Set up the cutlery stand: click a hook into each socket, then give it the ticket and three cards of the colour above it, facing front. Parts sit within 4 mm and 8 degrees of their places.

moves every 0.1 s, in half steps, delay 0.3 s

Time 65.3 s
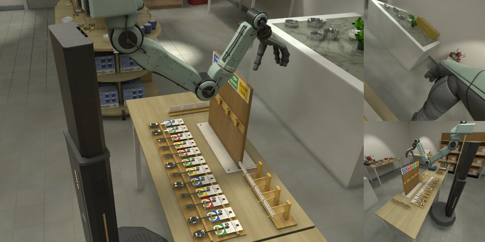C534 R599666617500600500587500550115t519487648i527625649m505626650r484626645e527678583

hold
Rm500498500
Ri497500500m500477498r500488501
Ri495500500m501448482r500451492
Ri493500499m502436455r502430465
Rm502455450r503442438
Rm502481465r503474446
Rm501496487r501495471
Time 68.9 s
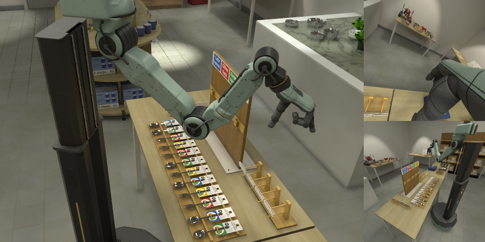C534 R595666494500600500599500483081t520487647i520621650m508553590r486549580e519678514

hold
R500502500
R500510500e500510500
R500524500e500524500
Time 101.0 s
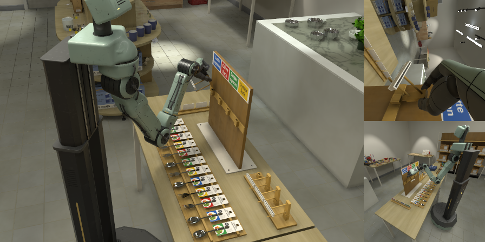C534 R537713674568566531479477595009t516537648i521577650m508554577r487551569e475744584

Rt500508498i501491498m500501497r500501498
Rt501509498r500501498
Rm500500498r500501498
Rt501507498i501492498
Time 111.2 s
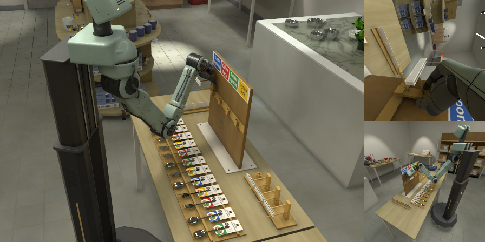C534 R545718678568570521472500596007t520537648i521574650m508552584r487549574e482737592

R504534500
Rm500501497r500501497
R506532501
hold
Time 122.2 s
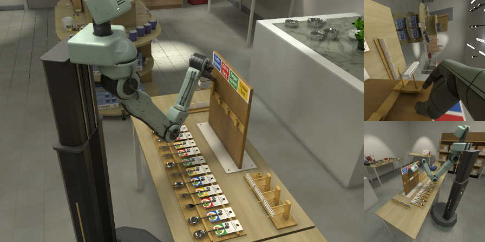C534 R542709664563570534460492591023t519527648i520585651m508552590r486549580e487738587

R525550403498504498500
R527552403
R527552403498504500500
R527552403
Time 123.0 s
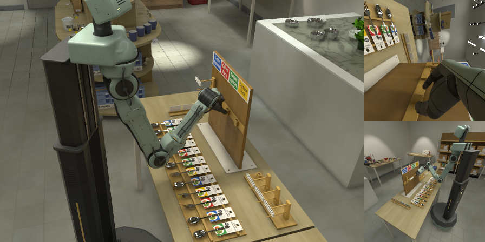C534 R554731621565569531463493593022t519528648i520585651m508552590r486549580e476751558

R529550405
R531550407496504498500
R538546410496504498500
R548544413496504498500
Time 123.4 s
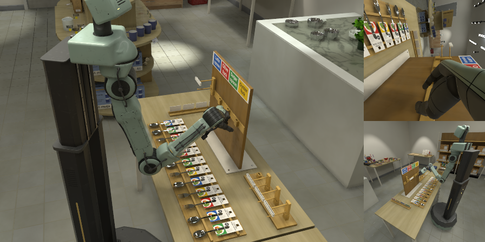C534 R560743600567568530465494593022t519528648i520585651m508552590r486549580e469754549

R556542414496506498500
R561540418496506498500
R563540418496506496500
R563540418
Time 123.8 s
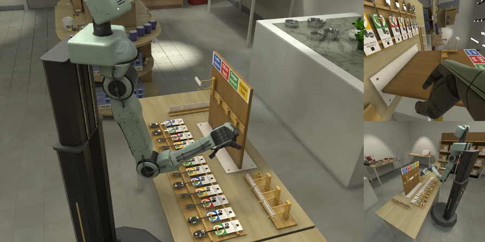C534 R570753580568568527467496594022t519528648i520585651m508552590r486549580e469754544

R563538418496504496500
R565538418496506496500
R560540434
R555540463498504498500
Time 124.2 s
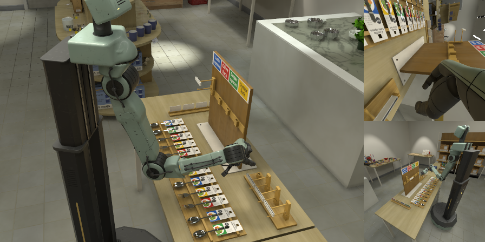C534 R584762562570567524469498595022t519528648i520585651m508552590r486549580e477751539

R539530486
R518514498
hold
hold
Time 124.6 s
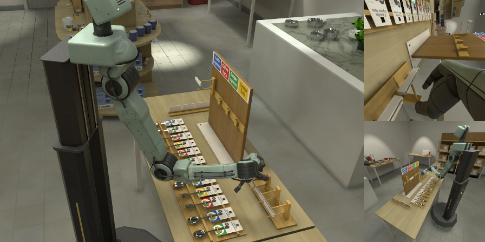C534 R597770549572566522472499596022t519528648i520585651m508552590r486549580e486747533

hold
hold
R500500502
hold
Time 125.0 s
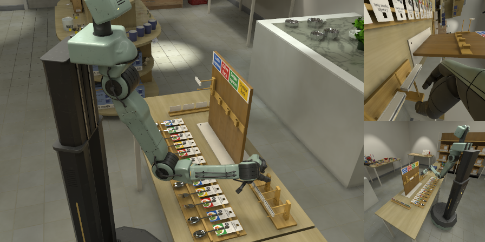C534 R598771549572566521472500596022t519528648i520585651m508552590r486549580e488746533

hold
hold
R513512505
R525520508
R523518508
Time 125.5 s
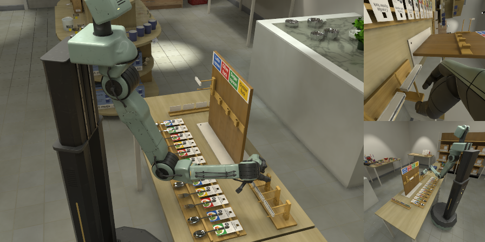C534 R598771550572566521472500596022t519528648i520585651m508552590r486549580e488746533

R514512505i500497500
R506506501t500504500i500494500
R502502502i500494500
Rt500504500i501494500
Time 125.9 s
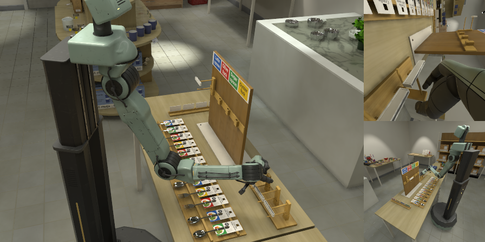C534 R602774551572566521472500596022t519528648i520585651m508552590r486549580e490745533

Rt500503500i501494500
Rt500503500i501494500
Rt500503500i501494500
Rt500499500i500498499
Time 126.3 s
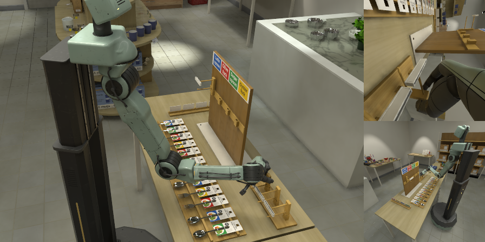C534 R603775551572566521472500596015t519532648i520579651m508553590r486549580e491745533

R500498500t501516496i502482494m500500498r500500498
R502494500500500502500t504533488i506467485m500499496r500500496
R504488500499500506500t505545480i509457477
R506474499499500510500m500500496r500500496
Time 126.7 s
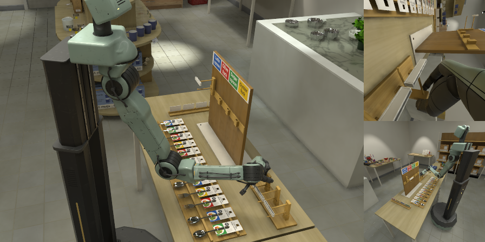C534 R603775551572566521472500596012t519533649i521574651m508553590r486549580e491745533

R508462501499500514500i509457477m500500496r500500497
R504442502m500500496r500500497
R497424506501500506500m500500496r500501497
R476424520
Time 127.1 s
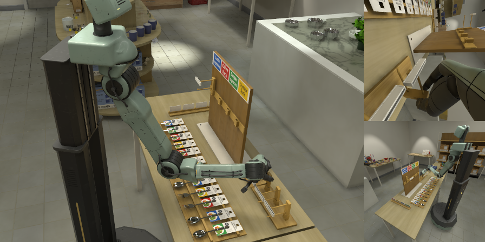C534 R603773552569569521472499596007t520536648i521572650m508552585r486549576e494743533

R457434536i509456476m500500496r500501497
R439450554
R426460565500500502500t508542480m500501497r500501497
R420464568
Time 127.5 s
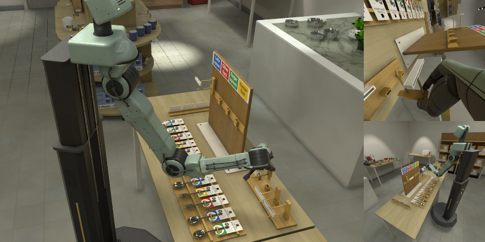C534 R602758554566573520473498596007t518536648i521573650m508552580r486550572e497741533

R420464568502500502500
R422462570
R424464569502498502500
R429464575
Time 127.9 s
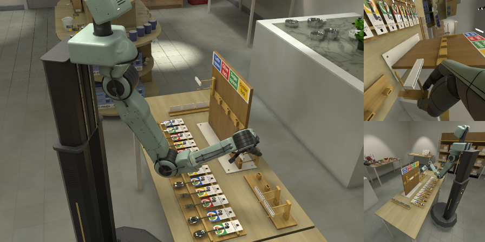C534 R586748566565573520473498596007t517537648i521573650m508553577r486551568e488747539

R437462580
R450460587t509542481m500501499r500501499
R460458592
R467458596
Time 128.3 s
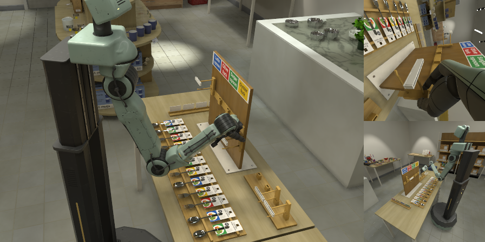C534 R569739582565574520474497596008t517537648i521573650m508553577r486551568e479751544

R471458597
R471458597500496500500
R471458597
R471458597502498498500
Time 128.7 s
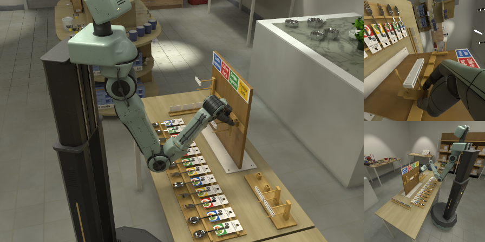C534 R560730602565574520473497596008t518536648i521573650m508554576r486552567e479750552

R471456597
R471456597
R473458597
R482464586500498498500
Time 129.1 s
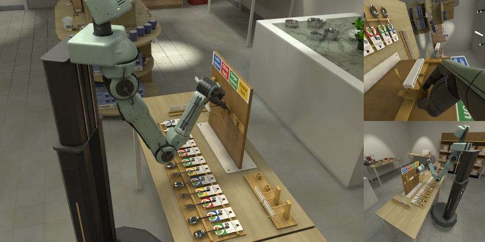C534 R553721623565573520472498596008t518536648i521573650m508554576r486552567e484747563

R493472573
R513486553
R527498532
R530504515
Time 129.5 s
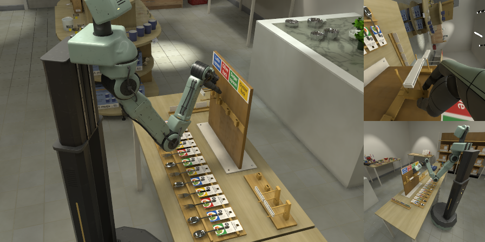C534 R547712644565573520472498596008t518536648i521573650m508554576r486552567e488741578

R523504506
R512500501t509542481i509457477
hold
hold
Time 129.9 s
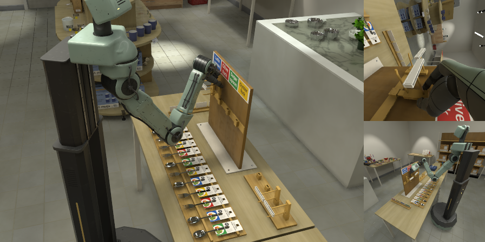C534 R551711653565573521471498596008t518536648i521573650m508554576r486552567e490738583

hold
R500504502502500502500
R500506504
R500512502502502502500
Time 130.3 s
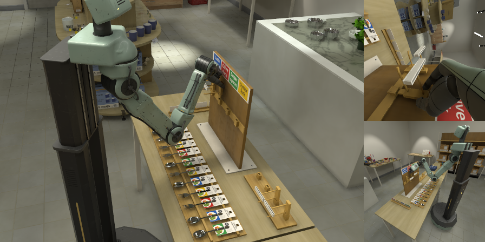C534 R553711653565573521471498596008t521536648i521573650m508554576r486552567e491738583

R500516500
R502518500
R502518500
R502518502
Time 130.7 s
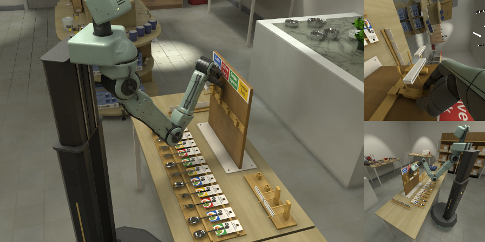C534 R553712654565573522472496596008t521536648i521573650m508554576r486552567e490739582

hold
hold
hold
R502514502
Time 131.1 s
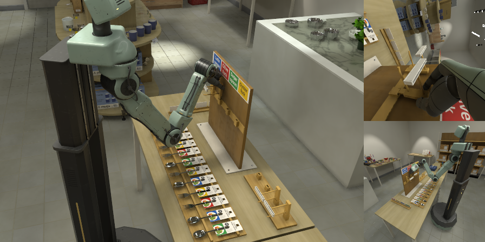C534 R553713653565572522472495596008t520536648i521573650m508554576r486552567e489740581

R502508502
R502500502496498500500
R502494502496498496500
R500500502494496497500
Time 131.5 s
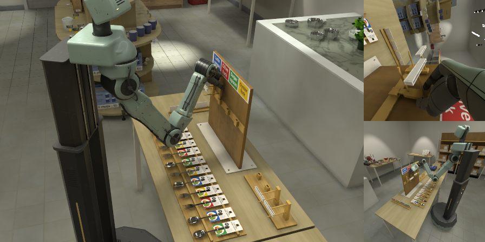C534 R553713654565573522472495596008t520536648i521573650m508554576r486552567e489740581

R500508500492496497500
R502516500
R502520500
R502522500
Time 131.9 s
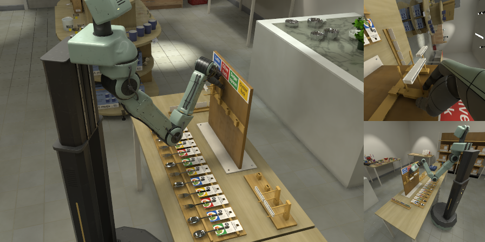C534 R553713654566572521470500595008t521536648i521573650m508554576r486552567e490739582

hold
Rt504542480i509456476
hold
hold
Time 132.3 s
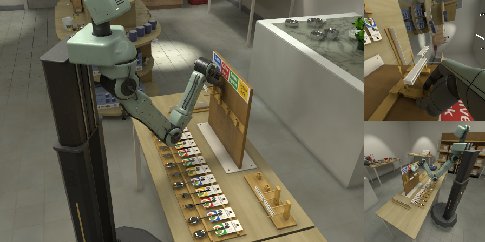C534 R553713654567571521470500595008t520536648i521573650m508554576r486552567e489739582

R504516502
R502494500
R502486498502500498500
R502482498
R502484500496498500500
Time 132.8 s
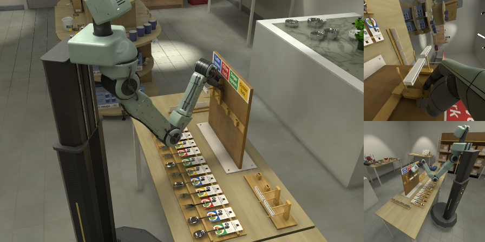C534 R553716654566572520470501595008t520536648i521573650m508554576r486552567e489740582

R502492502492496501500
R502504502
R504512502
R504516502
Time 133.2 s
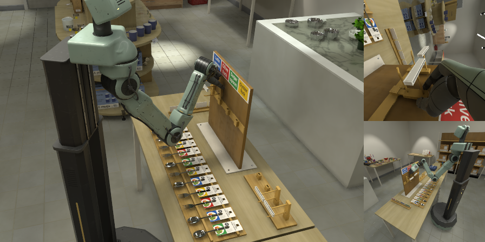C534 R553713654566572520469502595008t520536648i521573650m508554576r486552567e490738583

R504520502
hold
R506518501
Rt507541482
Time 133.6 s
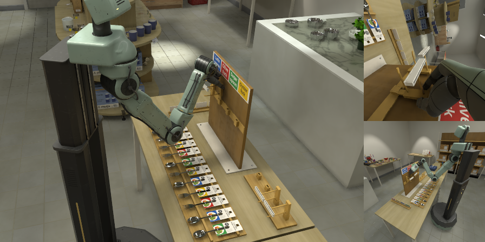C534 R553713654567572520469503595008t519537648i521573650m508554576r486552567e490738583

hold
hold
R506514501
R506510501
R504504500
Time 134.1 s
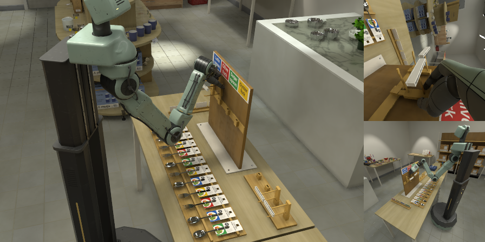C534 R552714654567572520469503595008t518537647i521574650m508554576r486552567e490738583

R502496500502500500500
R504494498508504503500
R506496495515506507500
R504504496513504505500
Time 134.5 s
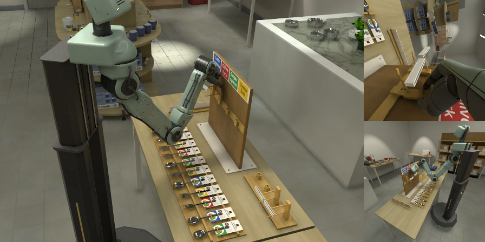C534 R552713654567572520469503595008t518537647i521574650m508554576r486552567e490738584

R504514498506502501500
R502518500t508541481
R502516502
R502510502
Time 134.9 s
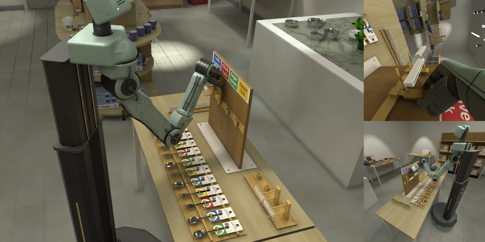C534 R553713653565572523472494596008t519537648i521573650m508554576r486552567e489740581

hold
hold
R502506500
R502510500500500502500
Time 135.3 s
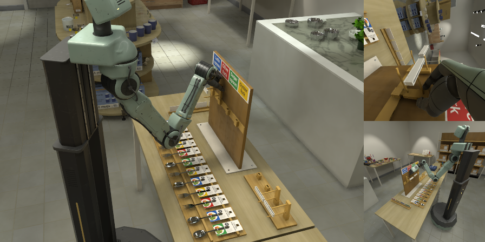C534 R553716654565572523472494596008t520537648i522573650m508554576r486552567e487741579

R502516502498500502500
R502520502498500502500
R502522502
R504528502500502502500
R504532502498504502500
